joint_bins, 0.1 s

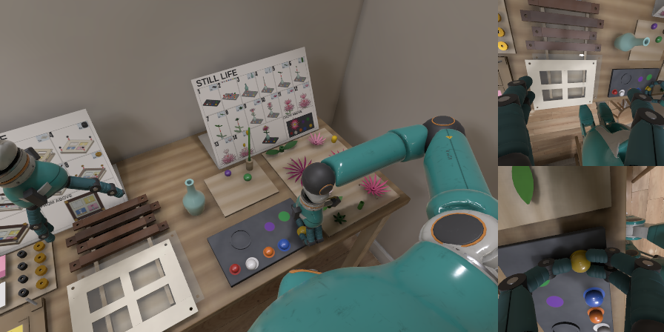R joints 75 70 -69 136 73 -83 -89, 334 -188 14, 1 1 -100, -99 13 0, 16, tips 0 -19 129, 12 14 131, -12 14 131. L joints 102 85 -61 100 -66 93 -47, 479 273 266, 2 -24 -97, 0 -97 24, 126, tips 0 75 145, 12 -74 147, -12 -74 147. Torso joints 436. Base. Camera 46 133 750, 59 -31 -75, -48 -88 -1

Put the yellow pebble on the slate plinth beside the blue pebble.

128 128 128 128 128 128 128 2 128 128 128 128 128 128 128 128 128 128 128 128 128 128 128 128 255 128 128 128 128 128 128 128 128 128 128 128 128 128
